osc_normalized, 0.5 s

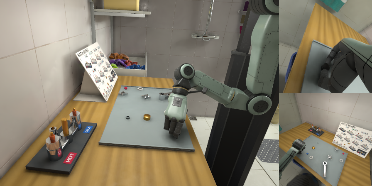R 350 -138 8, 0 0 -100, 92 39 0, 7, tips 23 37 128, 24 72 130, 8 52 86, -13 49 76. Base. Camera 896 143 456, -67 -62 -41, -69 72 5

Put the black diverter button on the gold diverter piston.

[0.383, -0.297, 0.160, 0.001, 0.000, -0.112, 1.00, -0.005, 0.006, 0.005, 0.000, -0.006, 0.000, 0.000, 0.001, -0.037, 0.000, 0.007, -0.027, 0.000, 0.000, 0.000]
